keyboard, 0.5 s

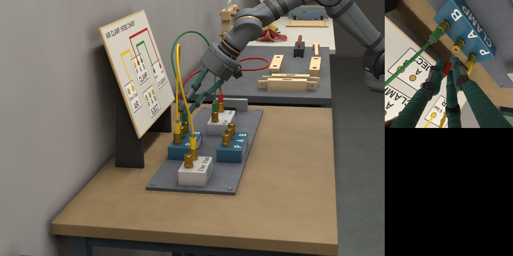R -28 475 1778, -60 80 7, 78 60 -15, 19. Base. Camera 620, 0 29 96, 100 2 0

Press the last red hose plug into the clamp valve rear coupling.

> d1 f17 x19
